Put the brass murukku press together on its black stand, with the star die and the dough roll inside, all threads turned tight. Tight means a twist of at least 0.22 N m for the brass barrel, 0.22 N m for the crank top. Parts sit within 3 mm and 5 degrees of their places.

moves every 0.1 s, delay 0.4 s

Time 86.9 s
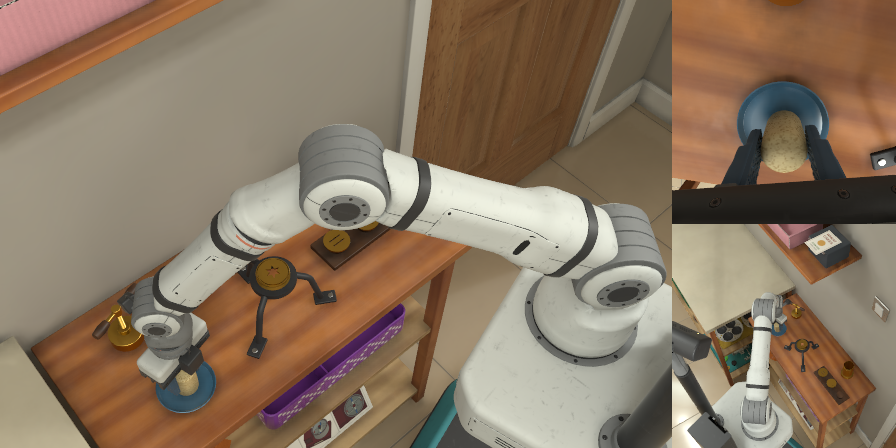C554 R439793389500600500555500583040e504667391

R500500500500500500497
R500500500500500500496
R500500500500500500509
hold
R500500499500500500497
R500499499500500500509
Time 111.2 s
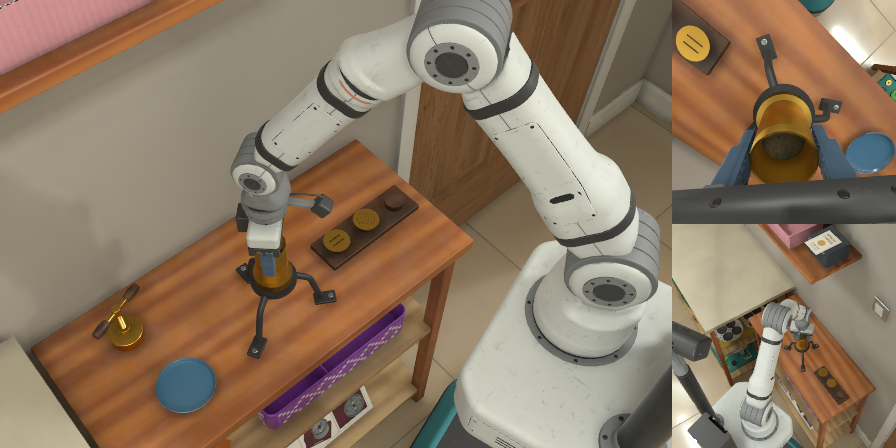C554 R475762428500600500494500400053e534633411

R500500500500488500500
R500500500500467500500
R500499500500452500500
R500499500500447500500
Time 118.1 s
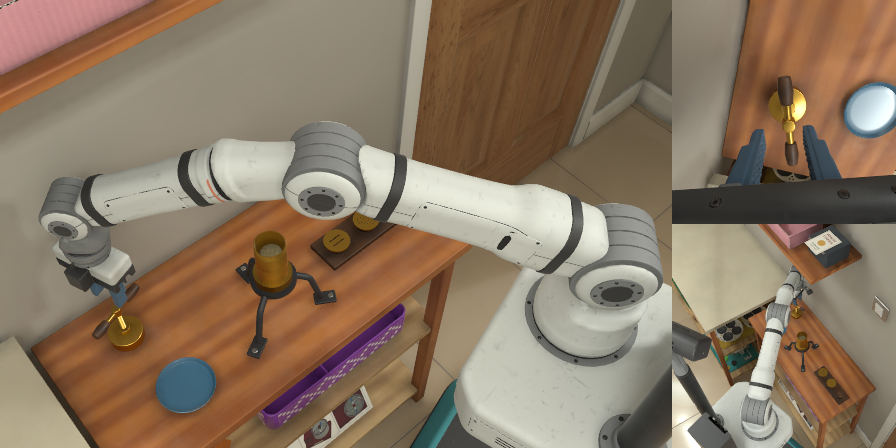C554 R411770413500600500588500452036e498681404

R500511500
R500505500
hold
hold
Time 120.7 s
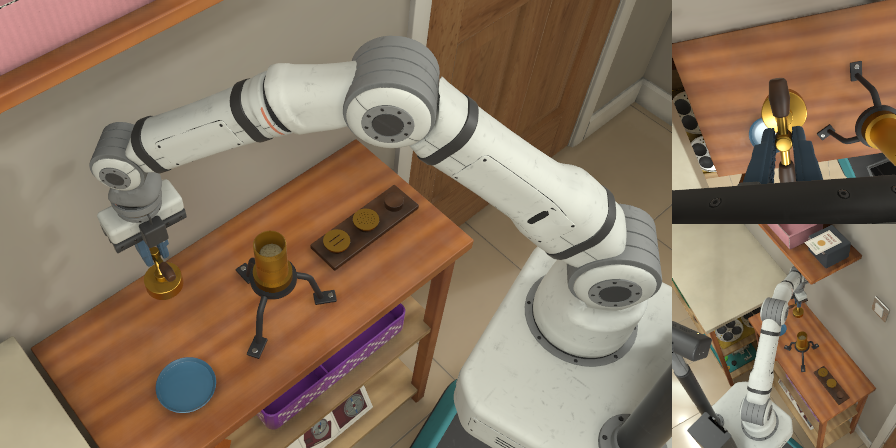C554 R439741419499600500564500577015e520645405

R543473511500453500500
R546475512501454500500
R547482513501459500500
R544491512500466499500
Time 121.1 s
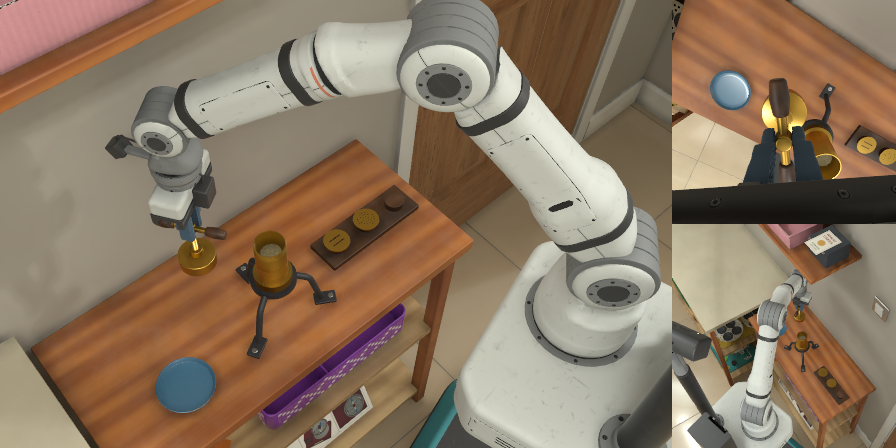C554 R452731422500600500509500600015e534632406

R531502508500477499500
R516509504500487499500
R505508501500494500500
hold
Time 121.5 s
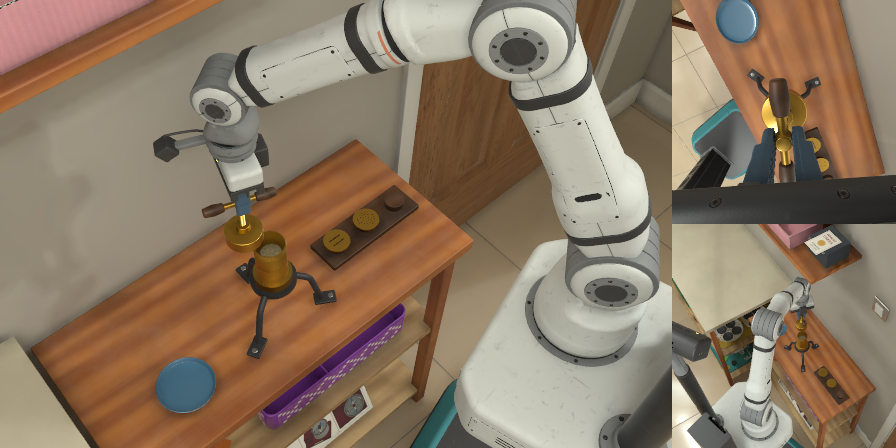C554 R473724427500600500448500585015e551622406

hold
hold
R500507500
R501514500
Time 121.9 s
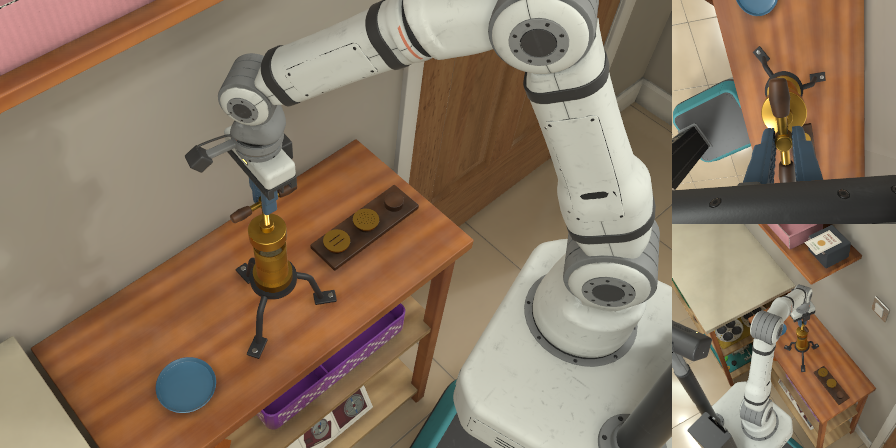C554 R476727428500600500441500581015e553621406

R501516500
R501512500
R501509500
R500507500
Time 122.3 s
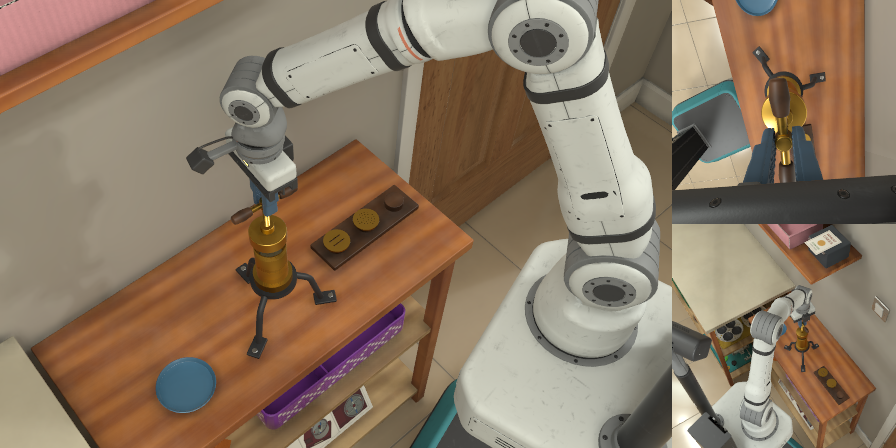C554 R476731428500600500441500581015e552622406

hold
hold
R501501499500523499500
R501501499500546499500
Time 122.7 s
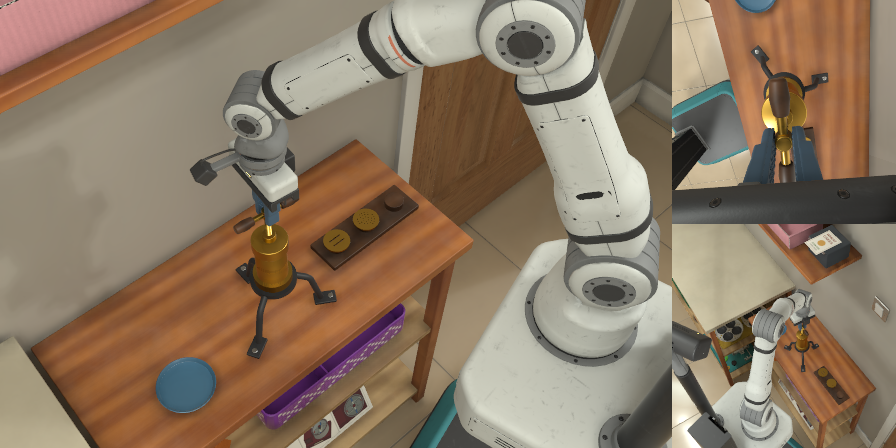C554 R476735428499600500441500581015e549623407

R501502500500556500500
R500502500500557500500
R500502500500557500500
R500501500500557500500
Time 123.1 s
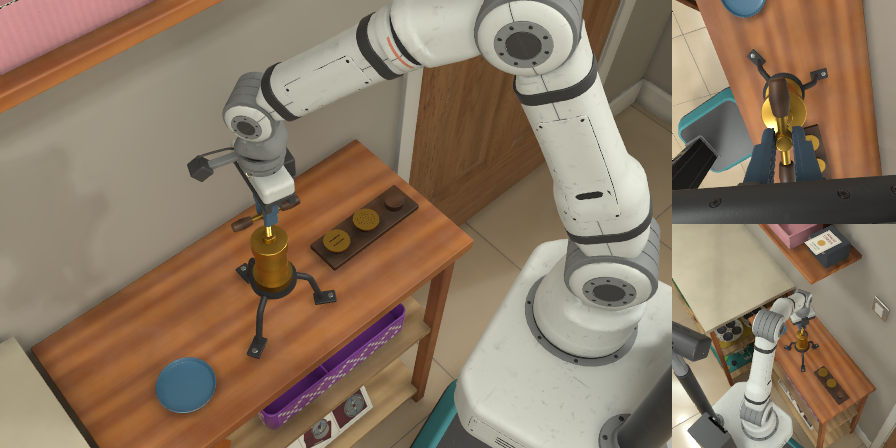C554 R476735428500600500469500595015e549623407

R500501500500558500500
R501501501500558500500
R501501501500557500500
R501501501500557500500
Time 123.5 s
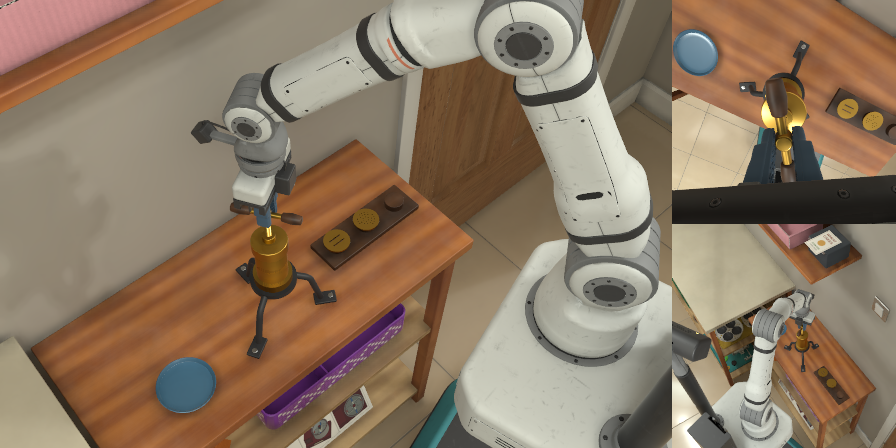C554 R476735428500600500549500587015e549623407

R501501501500557500500
R501501501500557500500
R502501501500557500500
R502501501500558500500
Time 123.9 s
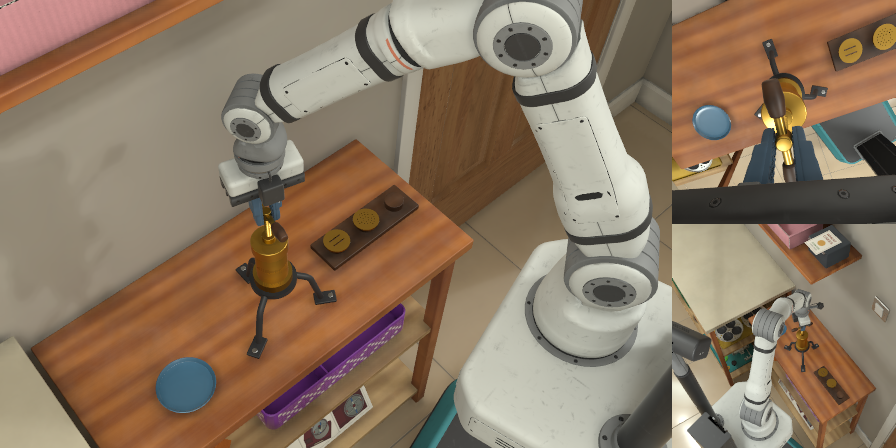C554 R476735428500600500599500512015e549623407

R502501501500558500500
R502501500500557500500
R502501500500557499500
R502501500500554499500
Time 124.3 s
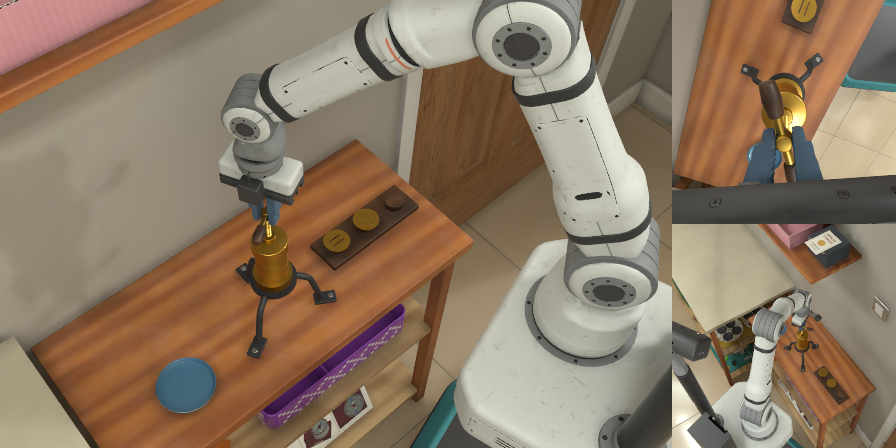C554 R475735428500600500576500435015e549623407

R502501500500540499500
R502502500500523500521
R502502500500510500500
hold
